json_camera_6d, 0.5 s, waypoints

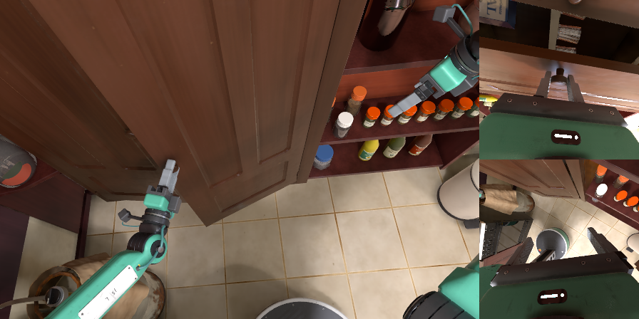R 358 -131 675, -32 35 88, 71 -52 47, 110. L -175 21 837, 20 -90 40, -7 -42 -91, 32. Camera 1876, -8 -41 -91
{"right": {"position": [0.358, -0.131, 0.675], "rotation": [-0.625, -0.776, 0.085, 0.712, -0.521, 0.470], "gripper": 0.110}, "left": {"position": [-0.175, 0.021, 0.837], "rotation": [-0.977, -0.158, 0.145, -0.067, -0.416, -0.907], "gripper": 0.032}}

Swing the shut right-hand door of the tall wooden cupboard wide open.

{"right": {"position": [0.359, -0.131, 0.675], "rotation": [-0.625, -0.775, 0.089, 0.714, -0.521, 0.468], "gripper": 0.110}, "left": {"position": [-0.091, 0.108, 0.788], "rotation": [-0.929, -0.306, 0.209, -0.068, -0.414, -0.908], "gripper": 0.000}}
